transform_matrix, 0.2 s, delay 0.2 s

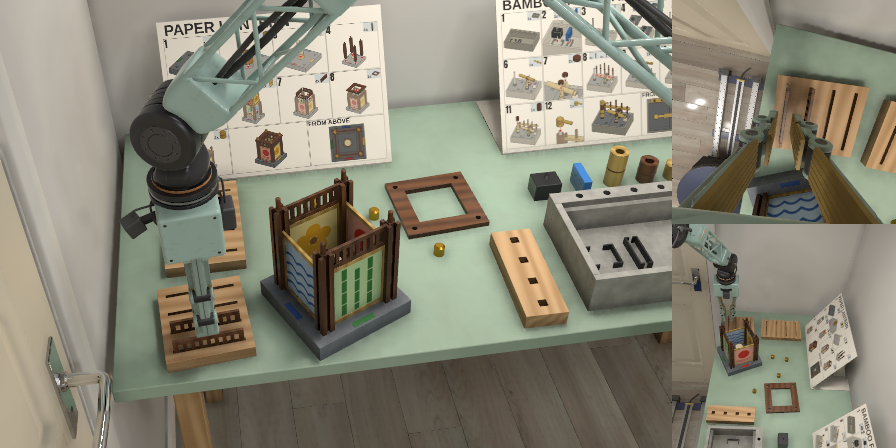R 839 -314 91, 0 0 -100, 8 -100 0, 21. Base. Camera 774 563 1019, -11 -74 -66, -99 16 -1
matrix: 0.996 0.084 -0.001 0.839 0.084 -0.996 0.002 -0.314 -0.001 -0.003 -1.000 0.091; gripper: 0.021
base: 0.000 0.000 0.000

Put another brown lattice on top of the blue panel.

matrix: 0.996 0.085 0.000 0.839 0.085 -0.996 0.002 -0.314 0.000 -0.002 -1.000 0.060
